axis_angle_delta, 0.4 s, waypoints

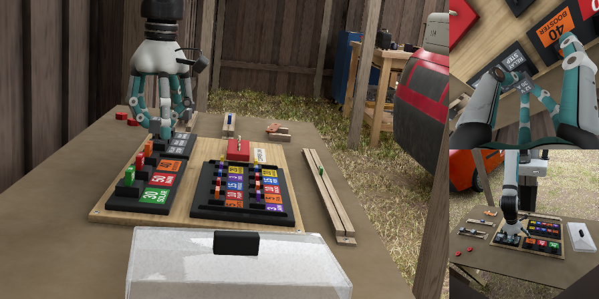R 697 66 936, 0 -1 -100, 100 -4 0, 24, tips 0 -21 146, 90 -29 145, 10 17 146, -10 17 145, -89 -29 145. Base. Camera 592 1028 1153, -3 -96 -26, -100 0 8

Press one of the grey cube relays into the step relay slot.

position: -0.1 -0.1 -0.2; rotation: 0.87 -0.44 0.21 0.2; gripper: 1.0; thumb: 0.0 3.1 -2.3; index: 0.0 0.0 0.0; middle: -1.0 -2.8 -1.9; ring: 0.9 -2.6 -1.6; little: 0.0 0.0 0.0
base: 0.0 0.0 0.0
